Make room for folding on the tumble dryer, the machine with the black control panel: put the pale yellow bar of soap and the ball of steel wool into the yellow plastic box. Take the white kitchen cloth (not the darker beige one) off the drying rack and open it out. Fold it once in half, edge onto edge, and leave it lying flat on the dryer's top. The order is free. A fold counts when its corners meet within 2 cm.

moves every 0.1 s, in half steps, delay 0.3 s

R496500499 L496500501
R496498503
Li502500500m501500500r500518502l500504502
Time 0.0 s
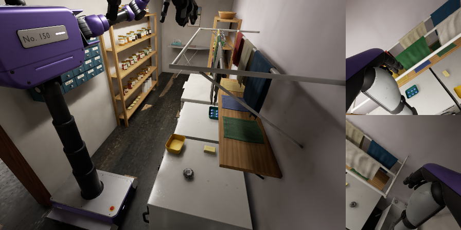C534 R481507376500600499597500478168t526481716i537682718m507683719r478684713l451681680e369483303 L508521551500600500402500522168t526519716i537318718m507317719r478316713l451319680e420512650

Li503500500m502500500r501572489l503539511
Li504500500m503500500r503603448l510593492
Lm503500500r504588407l513606444
Lr503541419l507566419
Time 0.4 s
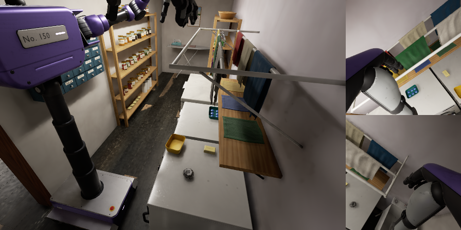C534 R481507376500600500597500478168t526481716i537682718m507683719r478684713l451681680e369483302 L508522552500600500402500522168t526519716i538318718m508317719r478327714l451322682e420512650

Lr502508457l504519435
Ll500499477
Lr501500497l501500496
Lr500499497l501500497
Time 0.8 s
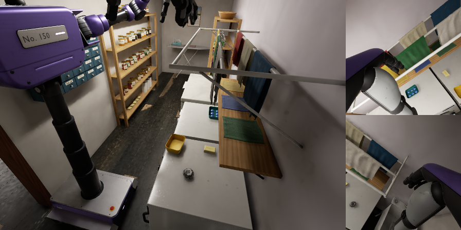C534 R481507376500600500597500478168t526481716i537682718m507683719r478684713l451681680e369483302 L508522551500600500402500522168t526519716i541318718m511317719r482430628l463434633e420512650

Ri502500500m501500500r500482502l500496502
Ri503500500m502500500r501428488l503461511
Ri504500500m503500500r503397448l510407492 Ll500499498
Rm503500500r504412407l513394444
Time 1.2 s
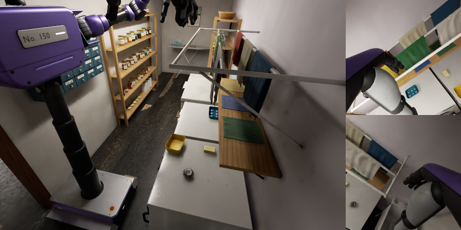C534 R481507376500600500597500478168t526482716i537682718m507683719r478684713l451681680e369483302 L508522552500600500402500522168t526519716i541318718m511317719r483430616l463432607e420512650

Rr503460419l509432421
Rr502492457l503480437
Rl500500476
Rt500501500i500498501m500499500r501500497l501502490 Lt500499500i500502501m500501500
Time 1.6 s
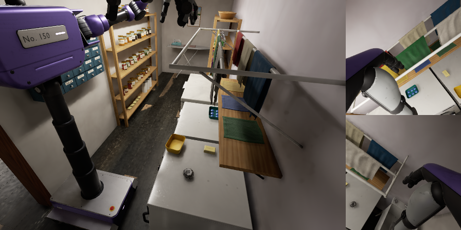C534 R481507376500600500597500477168t526481716i541682718m510683719r482571641l462572651e369483302 L508522552500600500402500522168t526519716i541318718m511317719r483430615l463431605e420512650

R492500503t500509502i500492501m500491500r500501498 L492500501t500491502i500508501m500509500
R481502508t500512502m500488500 L484504502t500488502m500512500
R460506511t500507501 L473508505t500493501m500510500
R440508514i501496500m500495500l500500499 L467512506i501504500
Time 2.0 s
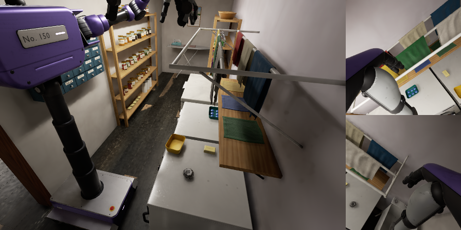C534 R481507376500600500597500478168t526481716i541682718m511683719r483570618l463567609e369483302 L508522552500600500402500522168t526519716i541318718m511317719r483430615l463431605e420512650

R427510517 L467514508t500501500
R425510516i500497500 L471512506
R440510514 L481506504
R458508511t500498500 Lt500502500
